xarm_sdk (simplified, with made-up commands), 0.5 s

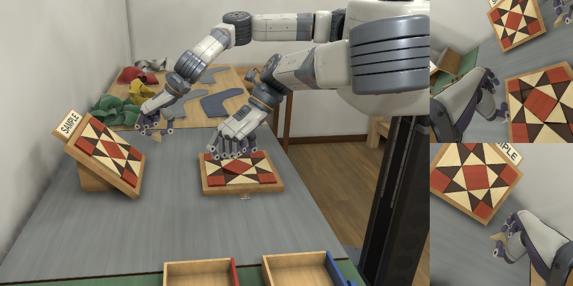R 670 -38 60, 1 0 -100, 100 -1 1, 13, tips 17 27 107, 17 66 109, 6 43 65, -10 41 58, -21 41 53. L 476 169 84, -1 -3 -100, -95 -32 2, 30, tips 16 -16 107, 16 -78 107, 6 -43 74, -10 -40 66, -21 -39 60. Camera 587 899 475, -8 -90 -43, -100 9 0
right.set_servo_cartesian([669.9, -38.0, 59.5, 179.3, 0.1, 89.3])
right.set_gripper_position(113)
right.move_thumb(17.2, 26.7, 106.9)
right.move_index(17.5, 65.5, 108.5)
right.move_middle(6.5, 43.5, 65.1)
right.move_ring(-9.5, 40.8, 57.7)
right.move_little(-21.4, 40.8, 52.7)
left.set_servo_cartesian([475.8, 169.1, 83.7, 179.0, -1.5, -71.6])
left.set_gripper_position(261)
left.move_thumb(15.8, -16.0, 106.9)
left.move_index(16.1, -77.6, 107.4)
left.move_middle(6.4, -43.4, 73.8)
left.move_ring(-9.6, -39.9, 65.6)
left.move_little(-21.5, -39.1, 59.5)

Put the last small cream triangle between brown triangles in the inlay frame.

right.set_servo_cartesian([565.6, 55.0, 58.1, 180.0, 0.1, 115.1])
right.set_gripper_position(0)
right.move_thumb(18.3, 33.1, 104.3)
right.move_index(18.7, 58.4, 105.8)
right.move_middle(6.5, 45.2, 62.8)
right.move_ring(-10.1, 43.4, 55.5)
right.move_little(-21.3, 41.1, 51.7)
left.set_servo_cartesian([534.8, 279.0, 114.6, 179.9, -0.3, -98.1])
left.set_gripper_position(263)
left.move_thumb(15.0, -16.4, 106.8)
left.move_index(15.3, -78.0, 107.4)
left.move_middle(6.4, -43.5, 73.6)
left.move_ring(-9.6, -39.9, 65.2)
left.move_little(-21.3, -39.1, 59.6)
